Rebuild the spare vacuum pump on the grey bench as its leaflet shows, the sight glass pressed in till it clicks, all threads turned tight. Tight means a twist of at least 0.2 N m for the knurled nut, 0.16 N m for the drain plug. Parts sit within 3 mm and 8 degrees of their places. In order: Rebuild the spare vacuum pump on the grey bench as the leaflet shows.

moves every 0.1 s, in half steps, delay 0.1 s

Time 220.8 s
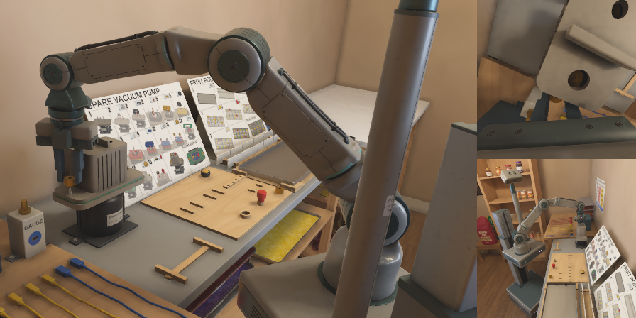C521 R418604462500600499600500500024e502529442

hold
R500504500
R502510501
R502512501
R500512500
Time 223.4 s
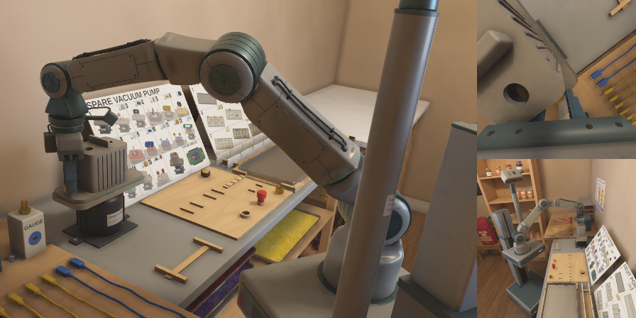C521 R418608463500600500544500410032e500531435

R499490497506396492500
R499488497508384488500
R497490496508384488500
R497494496504384487500
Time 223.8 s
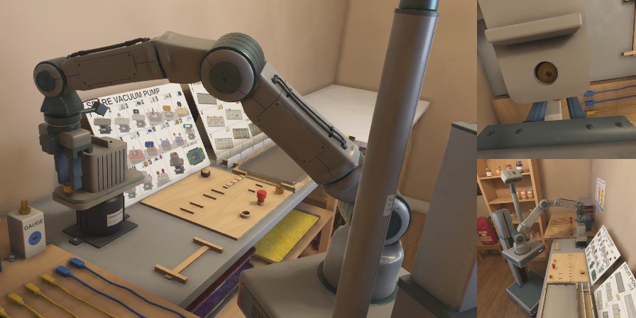C521 R418606462505600506593498462032e500531437

R499496497500384487500
R499498497495384487500
R500498500495386488500
R500500500493386488500
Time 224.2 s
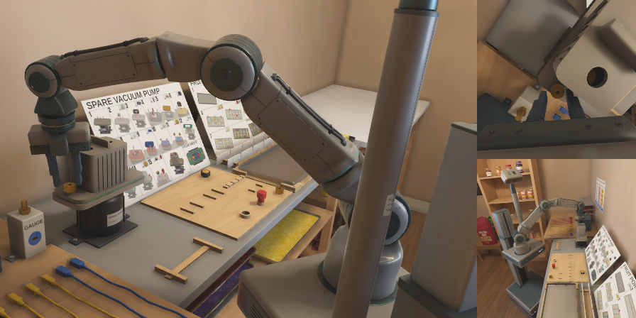C521 R418605462506599510594491533032e499532440

R500500500493384488500
R502502501493384488500
R503500499493384488500
R500500500493384488500
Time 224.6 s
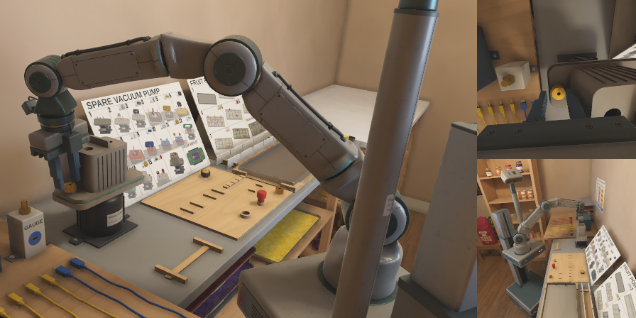C521 R418605461506599510528489595032e500531446

R499500502493384488500
R503500504493386488500
R504502504493386488500
R504508504492384489500
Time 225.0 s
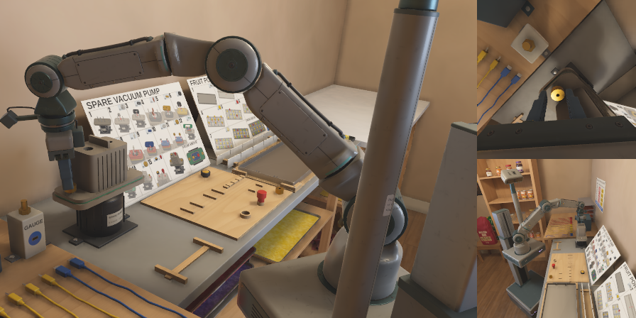C521 R418605462507599510448495585032e501532451

R503512504492384489500
R501510503493384488500
R500508500495410491500
R500504500497454496500
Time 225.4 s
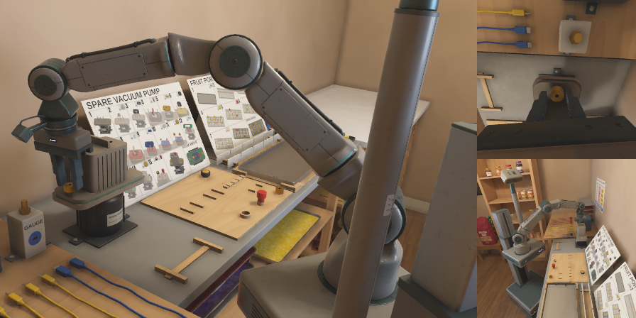C521 R418607462507599510404504528032e501533455

R502500501
R500500500500498500500
hold
hold
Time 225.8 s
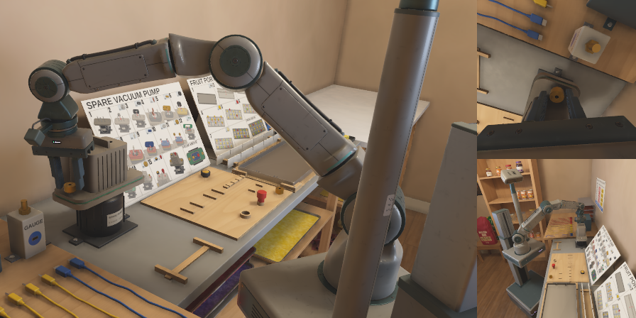C521 R418608462507599510400506508032e501533456

R502498501500502500467
hold
hold
hold
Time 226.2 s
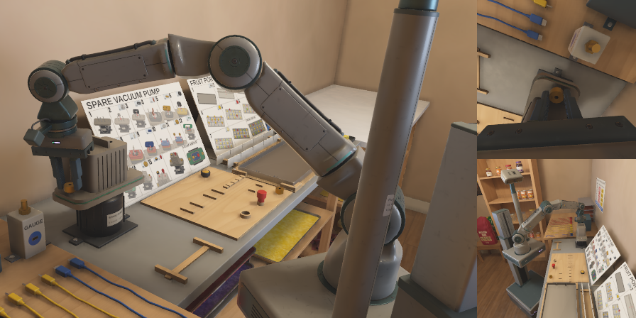C521 R418608462507599510401506508025e501533456

R502500501501524503500
R502500501504568506500
R500500500506602510500
R502498501508614511500
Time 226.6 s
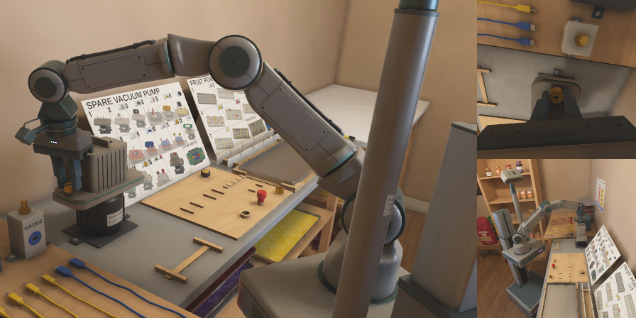C521 R418608462507599509408503538025e501533455

R502498501509616513500
R502498501509616513500
R502498501509616513500
R502498501510616512500
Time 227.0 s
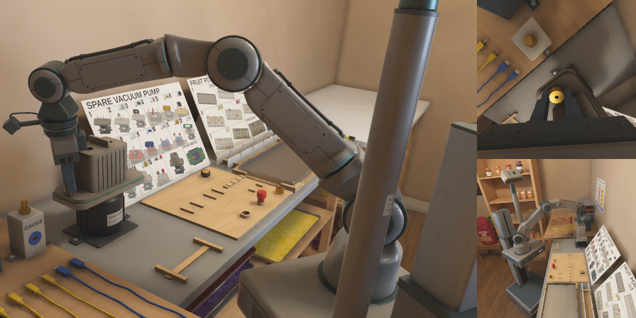C521 R418608463506599509476493597025e501532450

R502498501510616512500
R502498501508616511500
R502500501508616511500e494502466
R502500501508616511500
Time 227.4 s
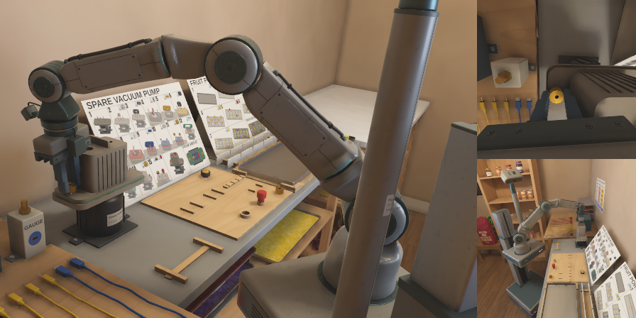C521 R418608463506599509556489582025e500531444

R502500501510616512500
R502500501508616511500
R502500501508616511500
R502500501508616511500
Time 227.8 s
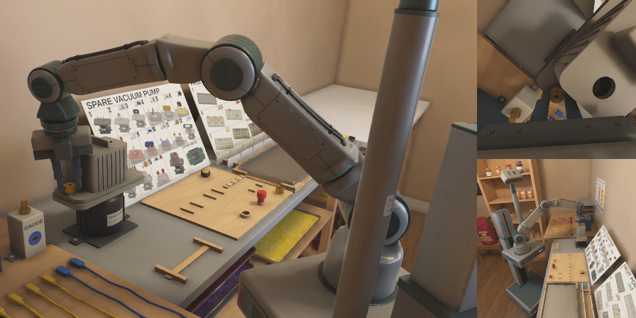C521 R418608463506599510599492512024e499532438

R502500501508616511500
R502500501507616512500
R503500499507614512500
R503500499509614513500
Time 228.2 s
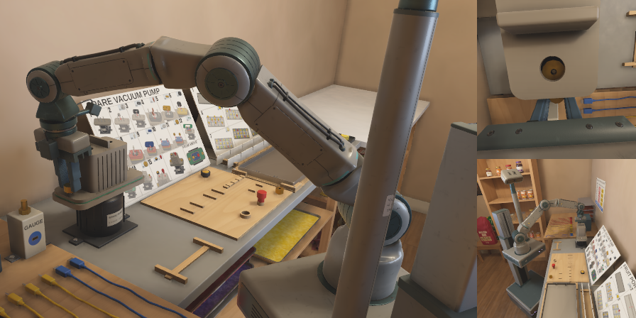C521 R418608463507599510582500443024e498533435

R500498500508590511500
R500498500504548506500
hold
hold
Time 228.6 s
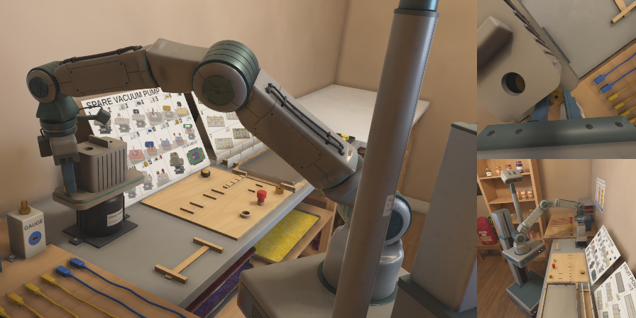C521 R418608463507599509543505410024e497534432

R502498501502500501510
R502498501502500501508
hold
hold
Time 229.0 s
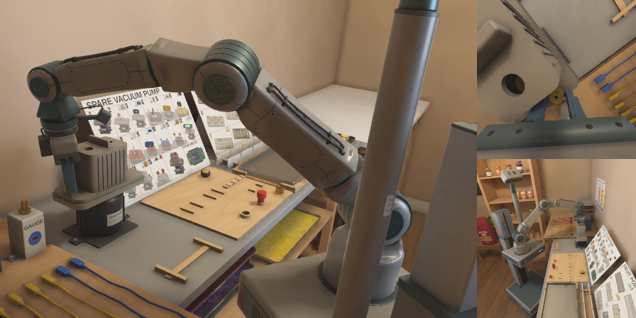C521 R419608463507599510543506410032e498534431

R500500500501492498500
R500496500498454495500
R500492500495412491500
R498486499492388489500
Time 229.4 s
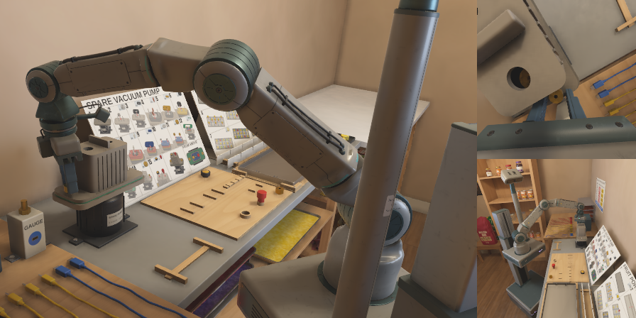C521 R418607463507599511569503428032e498533433

R498486495493384488500
R496492494493384488500
R498498495493384488500
R498498499493384488500
